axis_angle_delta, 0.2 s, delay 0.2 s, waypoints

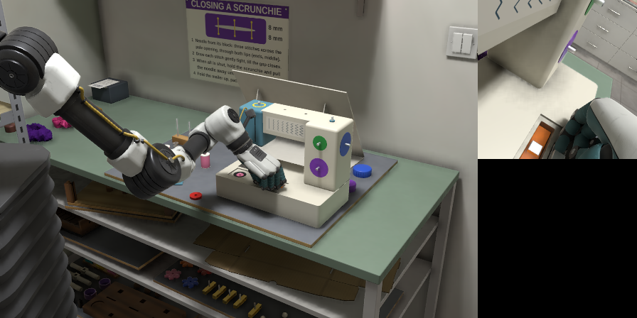R 387 -609 874, 18 -8 -98, -44 -90 -1, 2, tips 17 33 106, 18 57 108, 6 43 72, -9 41 64, -21 39 57. Base. Camera -916 -668 1570, 90 10 -42, 9 -100 -2

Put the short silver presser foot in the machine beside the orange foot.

position: 0.1 0.0 0.0; rotation: -0.63 -0.63 0.46 0.1; gripper: 1.3; thumb: 0.0 -0.6 0.1; index: -0.1 0.9 0.0; middle: 0.0 0.0 0.1; ring: 0.0 0.0 0.2; little: 0.0 0.0 0.2
base: 0.0 0.0 0.0
